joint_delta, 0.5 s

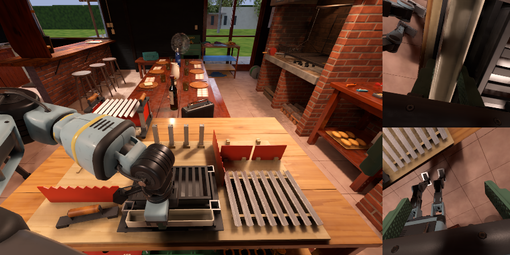R joints -12 137 43 113 -46 83 -133, 350 -253 334, 0 0 -100, 0 -100 0, 110. L joints 109 43 -111 134 -95 75 18, 298 166 67, 0 1 -100, 95 30 0, 33. Torso joints 511. Base. Head 17 34. Camera 105 26 525, 79 24 -57, 29 -96 0

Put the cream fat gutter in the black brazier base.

R499500500500500499500500 L498496485497488487502467
